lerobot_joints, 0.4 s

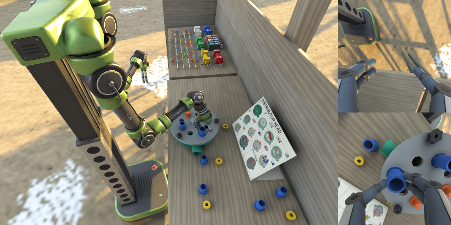R joints -23 5 95 -38 -92 -104, 501 -114 998, 0 2 -100, -54 84 2, 29, tips 0 -22 143, 12 24 146, -12 25 146. L joints 50 -18 124 -18 -71 -152, 264 490 1037, -1 0 -100, 22 98 0, 79, tips 0 49 145, 12 -47 147, -12 -48 147. Torso joints 827. Base. Camera 178 -750 1888, 14 68 -72, 96 -27 -7
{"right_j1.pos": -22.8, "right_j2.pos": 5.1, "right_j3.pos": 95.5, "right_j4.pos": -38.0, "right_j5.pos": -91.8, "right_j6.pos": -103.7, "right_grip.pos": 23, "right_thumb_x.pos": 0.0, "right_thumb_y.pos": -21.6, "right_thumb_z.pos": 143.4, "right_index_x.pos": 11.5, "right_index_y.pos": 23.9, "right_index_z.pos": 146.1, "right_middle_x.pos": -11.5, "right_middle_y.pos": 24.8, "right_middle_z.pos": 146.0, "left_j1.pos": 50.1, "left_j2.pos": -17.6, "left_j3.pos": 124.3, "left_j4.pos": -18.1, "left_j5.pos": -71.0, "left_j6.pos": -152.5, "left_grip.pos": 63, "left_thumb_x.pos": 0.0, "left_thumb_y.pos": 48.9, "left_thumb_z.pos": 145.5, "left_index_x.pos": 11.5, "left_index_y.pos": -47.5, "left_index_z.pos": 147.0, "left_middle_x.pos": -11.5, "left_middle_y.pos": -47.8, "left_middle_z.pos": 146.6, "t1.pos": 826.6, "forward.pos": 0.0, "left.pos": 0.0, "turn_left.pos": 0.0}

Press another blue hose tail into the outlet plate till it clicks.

{"right_j1.pos": -26.4, "right_j2.pos": 8.2, "right_j3.pos": 89.5, "right_j4.pos": -38.2, "right_j5.pos": -92.8, "right_j6.pos": -97.8, "right_grip.pos": 11, "right_thumb_x.pos": 0.0, "right_thumb_y.pos": 13.3, "right_thumb_z.pos": 123.8, "right_index_x.pos": 11.5, "right_index_y.pos": -8.0, "right_index_z.pos": 132.1, "right_middle_x.pos": -11.5, "right_middle_y.pos": -7.6, "right_middle_z.pos": 132.0, "left_j1.pos": 50.2, "left_j2.pos": -17.7, "left_j3.pos": 124.3, "left_j4.pos": -18.0, "left_j5.pos": -71.0, "left_j6.pos": -152.6, "left_grip.pos": 63, "left_thumb_x.pos": 0.0, "left_thumb_y.pos": 49.2, "left_thumb_z.pos": 145.4, "left_index_x.pos": 11.5, "left_index_y.pos": -47.8, "left_index_z.pos": 147.0, "left_middle_x.pos": -11.5, "left_middle_y.pos": -47.9, "left_middle_z.pos": 146.8, "t1.pos": 826.6, "forward.pos": 0.0, "left.pos": 0.0, "turn_left.pos": 0.0}
